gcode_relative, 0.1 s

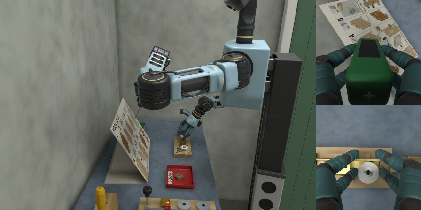R 333 -208 67, 52 14 -84, 27 -96 1, 24, tips 18 -22 130, 19 18 130, -19 25 131, -19 -26 131. L 452 59 360, 41 -29 -86, -81 31 -49, 35, tips 18 26 130, 19 -25 130, -19 -24 130, -19 24 130. Base. Camera 47 1083 706, 30 -89 -33, -95 -32 1

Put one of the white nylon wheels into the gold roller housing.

T1 G91 G1 X0.0 Y0.0 Z-3.3 A0.0 B0.0 C0.0 S24.3
T2 G91 G1 X0.0 Y0.0 Z0.0 A0.0 B0.0 C0.0 S20.1
